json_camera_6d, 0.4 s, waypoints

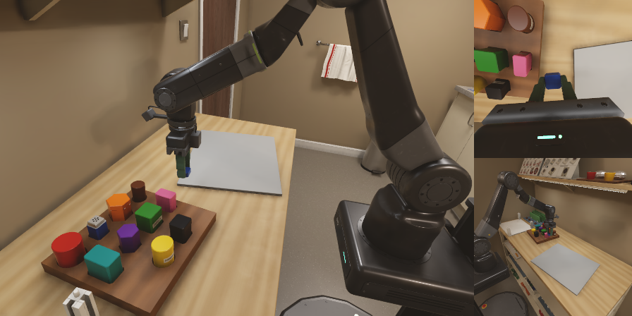R -144 31 706, -7 86 50, 12 -49 86, 31. Camera 497, 8 -86 -50
{"arm": {"position": [-0.144, 0.031, 0.706], "rotation": [-0.991, -0.118, 0.065, 0.115, -0.492, 0.863], "gripper": 0.031}}

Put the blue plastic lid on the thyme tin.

{"arm": {"position": [-0.247, 0.057, 0.596], "rotation": [-0.963, -0.190, 0.189, 0.258, -0.463, 0.848], "gripper": 0.019}}
